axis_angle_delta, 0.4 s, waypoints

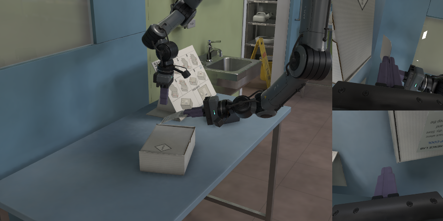R 368 -184 1021, 7 -5 -100, 56 83 -1, 0. L 332 -26 1022, 78 -59 -20, 16 -13 98, 0. Base. Camera 877 1222 1574, -32 -87 -37, -94 35 -2

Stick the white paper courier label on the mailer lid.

right position: 0.0 -0.1 0.0; gripper: 0.0
left position: 3.0 -0.1 -2.6; rotation: 0.02 -0.02 1.00 3.4; gripper: 0.0
base: 0.0 0.0 0.0
